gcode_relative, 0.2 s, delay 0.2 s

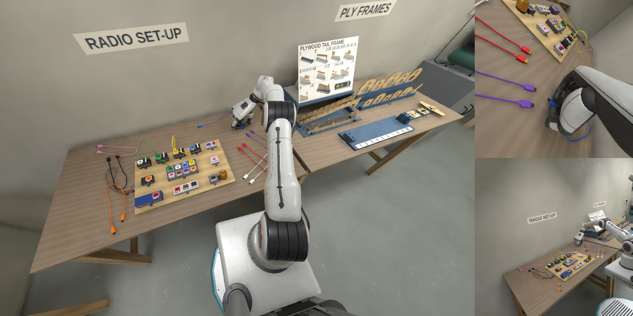R 740 -74 -2, 11 3 -99, -22 98 0, 7, tips 24 46 154, 25 87 156, 9 62 105, -14 57 94, -30 55 85. Base. Camera 13 138 715, 57 -14 -81, -25 -97 0

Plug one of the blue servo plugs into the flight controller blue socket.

G91 G1 X0.0 Y0.0 Z0.0 A0.0 B0.0 C0.0 S7.2
M100 (thumb) 0.0 1.0 0.3
